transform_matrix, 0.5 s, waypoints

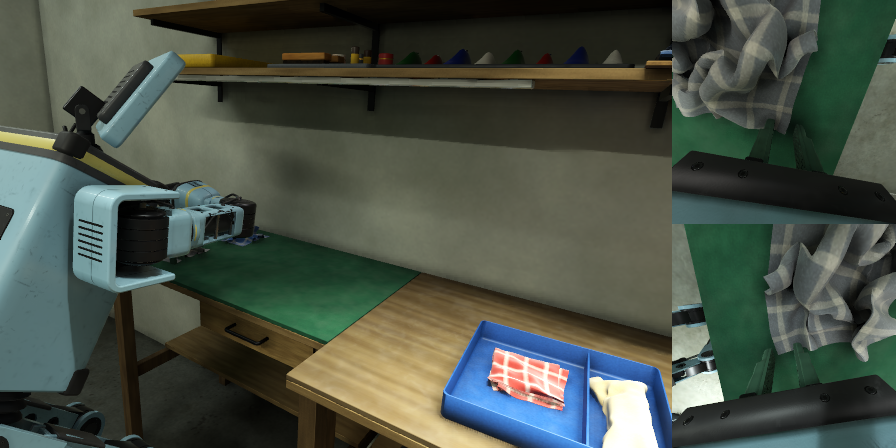R 465 111 16, 7 0 -100, 98 19 7, 27. L 473 290 17, 6 -1 -100, -99 15 -6, 27. Base. Camera -425 -947 513, 85 46 -27, 49 -87 5
right matrix: -0.185 0.980 0.066 0.465 0.983 0.185 0.003 0.111 -0.009 0.066 -0.998 0.016; gripper: 0.027
left matrix: -0.150 -0.987 0.057 0.473 -0.989 0.149 -0.012 0.290 0.003 -0.058 -0.998 0.017; gripper: 0.027
base: 0.000 0.000 0.000

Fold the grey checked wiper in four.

right matrix: -0.185 0.980 0.066 0.465 0.983 0.185 0.003 0.111 -0.009 0.066 -0.998 0.012
left matrix: -0.147 -0.987 0.056 0.473 -0.989 0.147 -0.014 0.290 0.005 -0.058 -0.998 0.014
